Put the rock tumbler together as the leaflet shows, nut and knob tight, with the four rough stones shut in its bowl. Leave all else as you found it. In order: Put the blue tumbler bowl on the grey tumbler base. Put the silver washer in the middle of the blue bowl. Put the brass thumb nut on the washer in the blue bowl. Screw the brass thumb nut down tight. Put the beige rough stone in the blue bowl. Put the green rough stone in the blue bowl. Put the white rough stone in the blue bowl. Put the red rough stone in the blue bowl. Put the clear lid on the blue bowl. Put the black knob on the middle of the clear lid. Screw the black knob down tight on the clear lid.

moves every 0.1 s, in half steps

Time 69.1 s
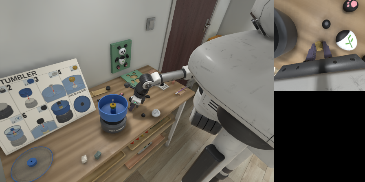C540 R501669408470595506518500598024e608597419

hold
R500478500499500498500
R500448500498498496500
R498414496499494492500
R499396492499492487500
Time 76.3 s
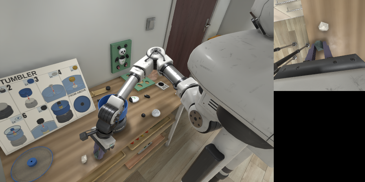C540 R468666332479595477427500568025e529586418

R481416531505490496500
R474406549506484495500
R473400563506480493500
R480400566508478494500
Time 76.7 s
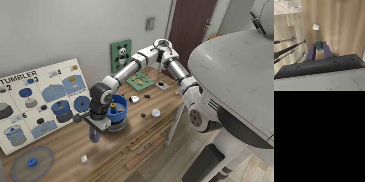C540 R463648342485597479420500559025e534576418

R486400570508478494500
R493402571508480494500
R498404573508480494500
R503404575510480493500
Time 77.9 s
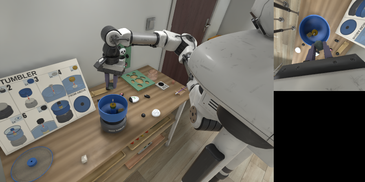C540 R478615388499600496402500521025e561569423

R526608519509482496500
R513604509508486499500
R504594505504492500500
R503586501
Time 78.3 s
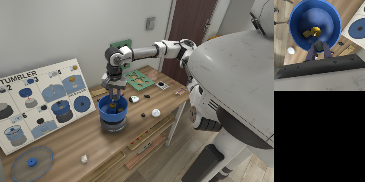C540 R480635390500600500401500512025e564576425

R500574500
R500562500500500500510
R500538500500500500509
hold
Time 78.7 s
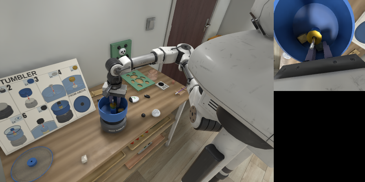C540 R480645390500600500401500512025e564582426

hold
hold
hold
hold
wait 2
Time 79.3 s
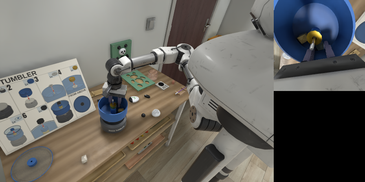C540 R481646390500600500401500512034e564582426

R500474500
R499446498500502500500
R498414496498508501500
R496400491496516500515
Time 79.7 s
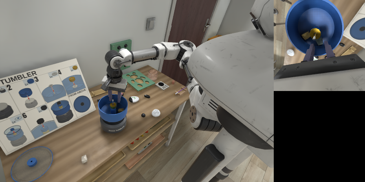C540 R480634390500600500401500516034e564577426

R489398472492530501500
R479412448490542502500
R467450423489548505500
R459488404489550505500
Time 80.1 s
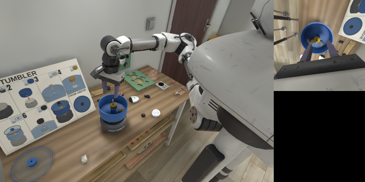C540 R476619378496600494410499543049e560568423

R457524396487550506500
R456540399488550508500
R457552405491548509500
R459558409491548509500e435502483
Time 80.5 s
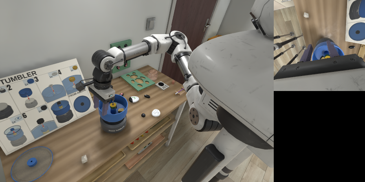C540 R467627358489599489429500571049e548566420

R460564413492550510500e430534490
R461568414492550512500e426538487
R462570416492550512500e424524477
R463570418494550511500e422508468
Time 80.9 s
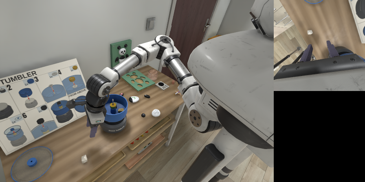C540 R460641341478597490458500591049e533571416

R463574424495550513500e415514457
R466576430497548512500
R473566446498540510500
R483550462499528507500
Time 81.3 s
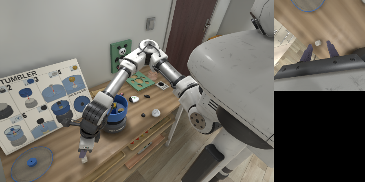C540 R454653329470595495484500599049e517574408

R490528483498516505500
hold
R500500500
hold
hold
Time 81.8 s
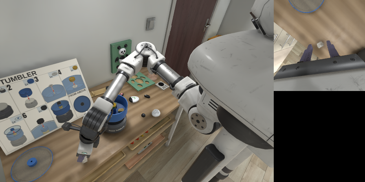C540 R453657327467594497491500600049e514576406

hold
hold
R500504500500518500495
R501508502500536500500
R501512502502556499500
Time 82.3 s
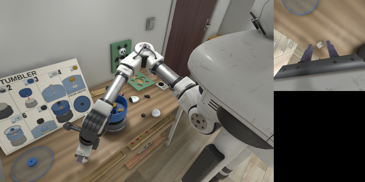C540 R453658327467594502507500600044e512576405

R501512502502568499500
R503514501500576500500
R504514500500578500500
R505514502500578500500
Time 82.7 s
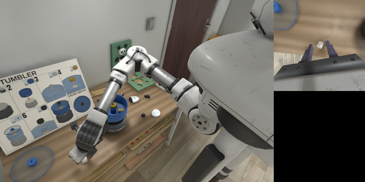C540 R453660327472595516550500587044e504578398

R504514500500574500500
R504522500501558502500
R504528498500536500500
R502536499500516500500
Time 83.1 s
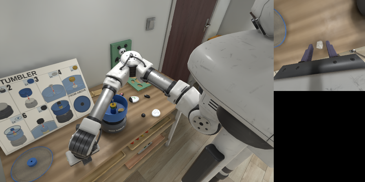C540 R454664327480594526580500560044e499582392

R500538500500506500460
R500526500500502500460
R500510500500500500460
R502500499500498500466
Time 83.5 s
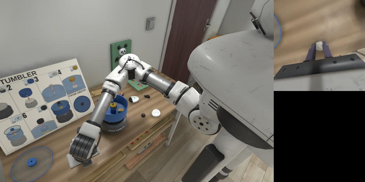C540 R454670327481594527582500558024e498585392

hold
R500500500500500500500
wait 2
R500476500
R501446502499502498500
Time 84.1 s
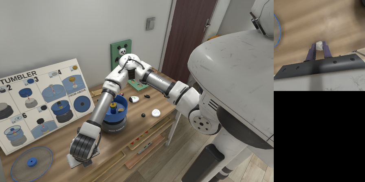C540 R454668327481594527582500558023e498585392

R507416510494508496500
R515402519490514493500
R525398535488518492500
R531404545488518492500
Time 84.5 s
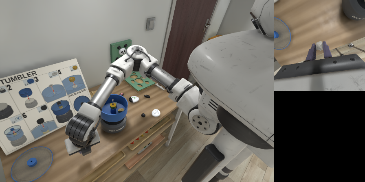C540 R457650331486596523586500551023e505576398

R537412558488518492500
R543420566486516493500
R546428573486516493500
R551438578486518493500
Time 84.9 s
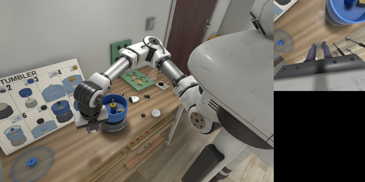C540 R465633344493599515591501541023e522570410

R552446582488518492500
R554456585486518493500
R554474590487516495500
R553496588487516495500
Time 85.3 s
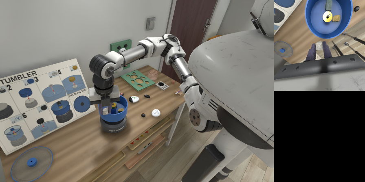C540 R476624361498600506596500529023e543570420

R540530563489514496500
R523560536492510497500
R508578512
R502578504e500542509
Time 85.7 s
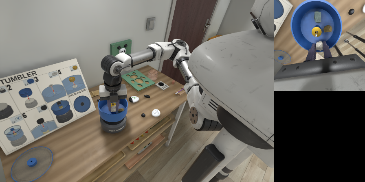C540 R481634370500600500597500522023e554577424

R500570500e497538508
R500558500500500500510e495530504
R500534500500500500509e496516502
hold
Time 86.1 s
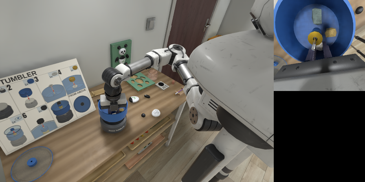C540 R482646370501600500597500523023e553583425

hold
hold
hold
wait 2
R500472500
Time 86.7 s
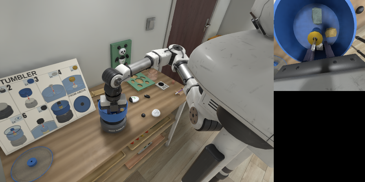C540 R482646370500600500597500523032e553583425

R501442502
R508412503503502501500
R521402508503504501516
R548414524504504500500e561462499
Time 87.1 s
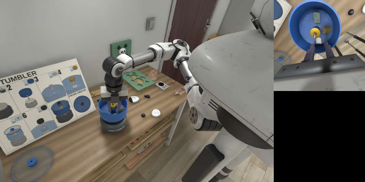C540 R483631370500600501598500521032e556575424

R577440544507506501500e594484504
R595468560507506501500e619498501
R599484567507506501500e630508496
R597498573508506499500e631516489
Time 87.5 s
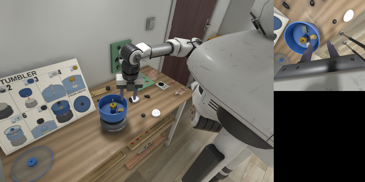C540 R500622381498600506598501517048e578574424

R595504573508508499500e631520480
R592510577509508500500e638498459
R591514579509506500500e635500450
R589516580509506500500
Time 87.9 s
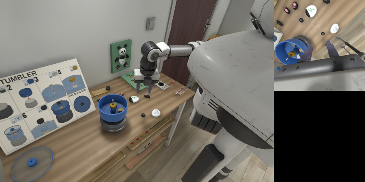C540 R518624397498599512599500513048e605575417

R587518581506506499500
R584520583506506499500
R583522585509506500500
R581524586509508500500
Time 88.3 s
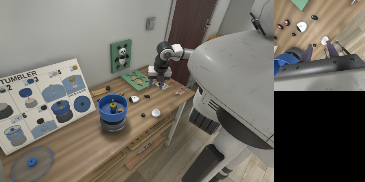C540 R535627413498599516600500509048e626583406

R579526587509508500500
R575528589508508499500
R574528590509506500500
R573530592509506500500
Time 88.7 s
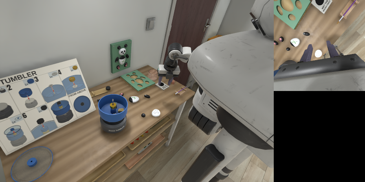C540 R550633431499598522600500504048e638590395

R573530592511506500500e530532464
R569532594510506498500e522532475
R565534594508508499500
R562534597509508500500
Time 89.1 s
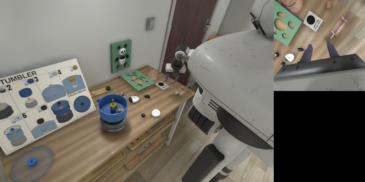C540 R563638447500596527600500500048e643596390

R562536597509506500500
R558538599509506500500
R554540599509506500500
R547542599511508500500
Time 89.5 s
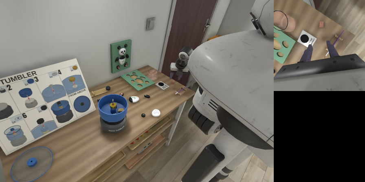C540 R576647469501595532600500495048e643600390

R544544597510506498500
R531542578508506499500
R518538558506504499500
R505522531
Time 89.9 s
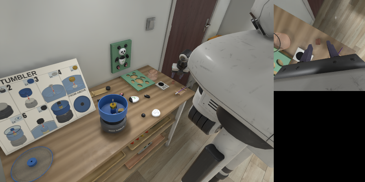C540 R584656485504593536600500491048e639605393

hold
R496500502
hold
hold
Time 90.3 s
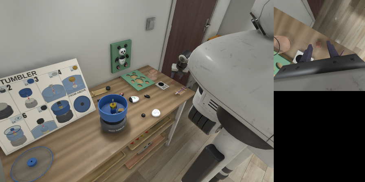C540 R584657486504593537600500491048e639605394

hold
hold
R496514500500518500494
R490528502500534500500
R487540501500540500500
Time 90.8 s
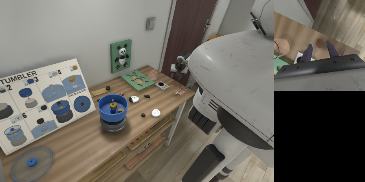C540 R583659487508593537598500480048e637606396

R489544500500532500500
R496546500500520500500
R498542501500508500460
R500526500500500500460
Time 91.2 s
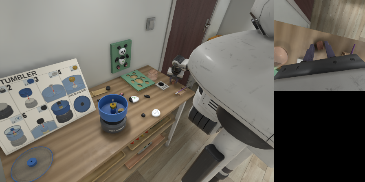C540 R581668487513593535593500464028e634610399

R500510500500498500472
hold
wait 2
R498478501500494500500
R492448501498482501500
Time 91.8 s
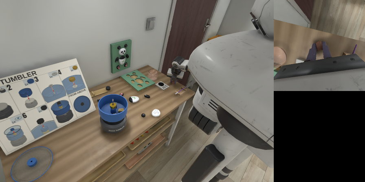C540 R581668487513593535594500466021e634610398

R476416506496456502500
R458404508496430500500
R438404508494414501500
R426412505494412501500
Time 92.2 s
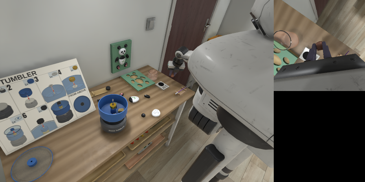C540 R574650488498594534600500507021e635601399

R415422501493412499500
R408430496495410498500
R401438490497410497500
R399444485497410497500e444488545
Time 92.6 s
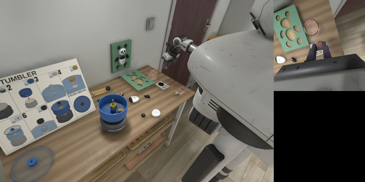C540 R556636487481595524577500563021e627595407

R396452479496412495500
R396458475498412495500
R397462468499412494500
R399466462499410494500
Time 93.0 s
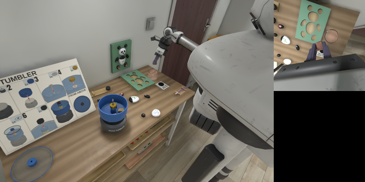C540 R538628483475596510534499594021e613592416

R399470456499412494500
R402474452499412494500
R405478446501412493500
R407482441502412495500
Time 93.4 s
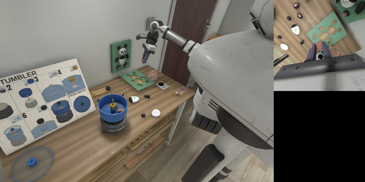C540 R516621472479598493466500594021e597588423

R409484436505412496500
R414486431505412496500e427472513
R419490427505412496500e431464507
R423492423505412496500e433452502
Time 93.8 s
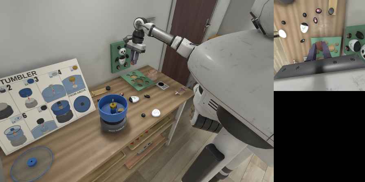C540 R500619461488598486423500563021e582583426

R428496419505412498500e441468500
R431498415506412499500e443476500
R438502412504412500500e446470496
R441502408504412500500e449474495
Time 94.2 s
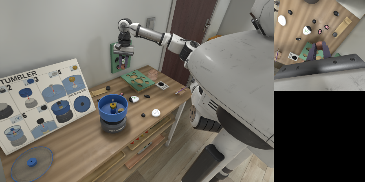C540 R484618442500599486400500499021e571576425

R448502405505412502500
R453506401505410502500
R459508400506412504500
R463510398506412504500
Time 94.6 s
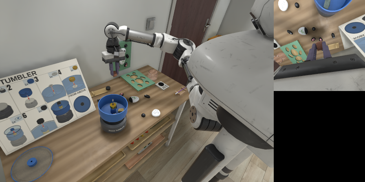C540 R475619422505600493419500441021e561575425

R468512396504412505500
R472514394502412504500
R478516394501412506500
R484518393501412506500
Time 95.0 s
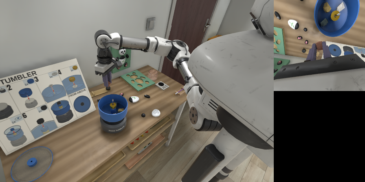C540 R469622401505600498468500405021e553578424

R491520392501412506500
R496524394500414504500
R503536411500426504500
R509550432497444503500
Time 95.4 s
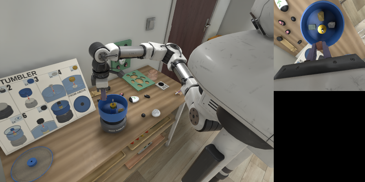C540 R469627381501600501525501403021e546582424

R508568464499468503500
R503576488498488501500
R500574500
R501562502500500500510
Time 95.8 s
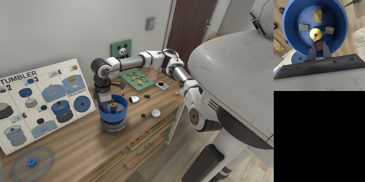C540 R470641376500600500539500408021e546590425

R500536500500500500509
R500514500
hold
hold
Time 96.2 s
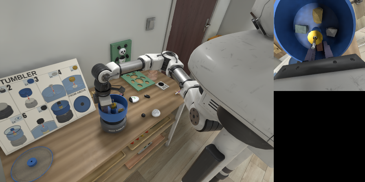C540 R470646376500600500539500408030e546593425

hold
hold
hold
hold
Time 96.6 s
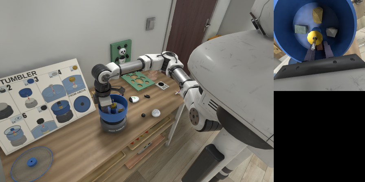C540 R470646376500600500539500408030e546593425

R500472500
R500444500500502500500
R497418497502512499500
R492414493501528497519
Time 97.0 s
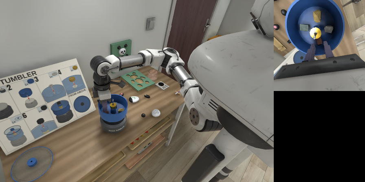C540 R469634376500600500534500406030e546588424

R476428480502550495500
R460454465500570491500
R446482454500582489500
R442500449500584489500
